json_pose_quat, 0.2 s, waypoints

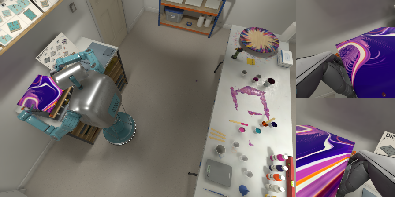R 585 -173 229, 0 42 -91, 100 -2 -1, 51, tips 13 2 125, 14 92 126, 6 43 70. L 587 186 231, 0 -42 -91, -100 -1 1, 51, tips 14 0 125, 13 -89 126, 6 -43 71. Base. Camera -584 397 1430, 13 -43 -89, -97 -25 -3
{"right": {"position": [0.585, -0.173, 0.229], "rotation": [0.155, -0.697, -0.684, -0.151], "gripper": 0.051, "thumb": [0.013, 0.002, 0.125], "index": [0.014, 0.092, 0.126], "middle": [0.006, 0.043, 0.070]}, "left": {"position": [0.587, 0.186, 0.231], "rotation": [0.153, 0.695, -0.687, 0.151], "gripper": 0.051, "thumb": [0.014, 0.000, 0.125], "index": [0.013, -0.089, 0.126], "middle": [0.006, -0.043, 0.071]}, "base": [0.000, 0.000, 0.000]}

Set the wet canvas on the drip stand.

{"right": {"position": [0.585, -0.171, 0.209], "rotation": [0.153, -0.694, -0.687, -0.153], "gripper": 0.049, "thumb": [0.016, 0.002, 0.125], "index": [0.016, 0.091, 0.126], "middle": [0.006, 0.043, 0.071]}, "left": {"position": [0.586, 0.185, 0.212], "rotation": [0.151, 0.692, -0.689, 0.152], "thumb": [0.015, 0.000, 0.125], "index": [0.015, -0.088, 0.126]}}
